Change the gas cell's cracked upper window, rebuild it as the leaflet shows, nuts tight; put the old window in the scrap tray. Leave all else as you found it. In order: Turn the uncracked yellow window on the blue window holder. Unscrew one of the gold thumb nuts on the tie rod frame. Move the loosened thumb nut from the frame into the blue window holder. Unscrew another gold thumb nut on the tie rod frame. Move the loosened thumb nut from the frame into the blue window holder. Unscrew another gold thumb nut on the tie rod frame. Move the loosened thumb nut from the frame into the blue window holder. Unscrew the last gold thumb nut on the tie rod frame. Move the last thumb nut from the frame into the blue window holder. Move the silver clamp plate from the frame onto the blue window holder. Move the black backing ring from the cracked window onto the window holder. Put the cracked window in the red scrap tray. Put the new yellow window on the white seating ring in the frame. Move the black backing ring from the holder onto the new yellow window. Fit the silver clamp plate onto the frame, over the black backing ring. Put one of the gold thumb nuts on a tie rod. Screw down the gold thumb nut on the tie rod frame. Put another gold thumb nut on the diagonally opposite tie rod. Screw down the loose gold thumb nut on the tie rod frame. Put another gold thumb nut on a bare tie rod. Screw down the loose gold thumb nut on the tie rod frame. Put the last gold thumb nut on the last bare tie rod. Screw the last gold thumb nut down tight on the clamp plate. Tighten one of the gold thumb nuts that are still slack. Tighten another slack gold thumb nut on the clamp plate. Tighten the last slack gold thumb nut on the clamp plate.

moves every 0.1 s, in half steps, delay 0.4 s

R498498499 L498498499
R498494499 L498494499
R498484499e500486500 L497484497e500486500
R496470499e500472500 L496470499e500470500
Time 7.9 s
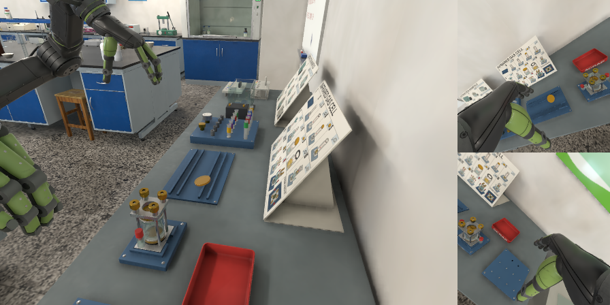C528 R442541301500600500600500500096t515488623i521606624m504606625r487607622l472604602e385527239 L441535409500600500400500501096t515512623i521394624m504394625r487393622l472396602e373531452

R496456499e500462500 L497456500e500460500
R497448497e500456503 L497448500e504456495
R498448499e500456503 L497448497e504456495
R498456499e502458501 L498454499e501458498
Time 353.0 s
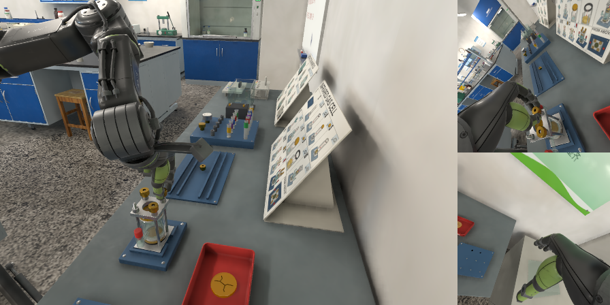C528 R428508259500600500591500458096t515488623i521606624m504606625r487607622l472604602e351494227 L468580358489599509495509400011t515465624i524440625m507439625r490458556l478458551e440507391

L496502502500586500500e492474533
L496502502500608500500
L497502503500618500500
L495502503500618500500e483510602
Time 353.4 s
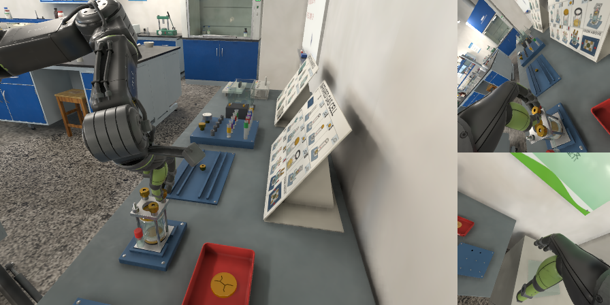C528 R428508259500600500591500458096t515488623i521606624m504606625r487607622l472604602e351494227 L467580358491599510481508402010t515465624i524440625m507439625r490458556l478458551e440507392

L495502503500618500500e476540625
L496502505500618500500e462554639
L498502506500616500500
L498502506500612500500
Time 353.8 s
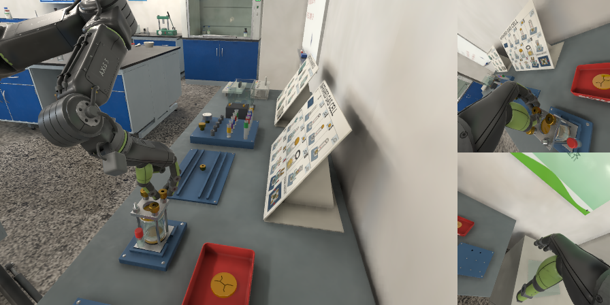C528 R428508259500600500591500458096t515488623i521606624m504606625r487607622l472604602e351494227 L467580359502599514412509454010t515465624i523440625m507439625r490458556l478458551e436503410

L499500504498596499500
L499502504498578499500
L499502504500570500500i499507497m499508496r500499500e470504535
L500502503500566500500
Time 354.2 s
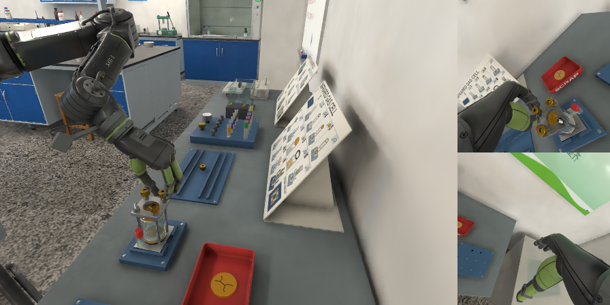C528 R428508259500600500591500458096t515488623i521606624m504606625r487607622l472604602e351494227 L467580359511599508407507537010t515465624i523440625m507439625r490458556l478458551e425512437

L500502503498560499500
L500500503498556499500e494516510
L502500501498554499500
L502502501499554502500e507528498
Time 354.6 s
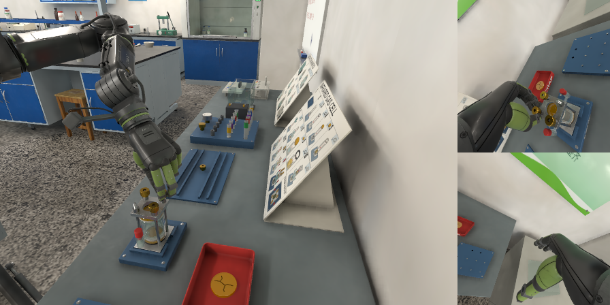C528 R428508259500600500591500458096t515488623i521606624m504606625r487607622l472604602e351494227 L467580359513599502435507576010t515465624i524440625m506440625r490458556l478458551e419514445

L500500500500560500500e515538489
L500500500500566500500e521538481
L501500498497570500500
Re500500500 L501500498497584500500e542528449
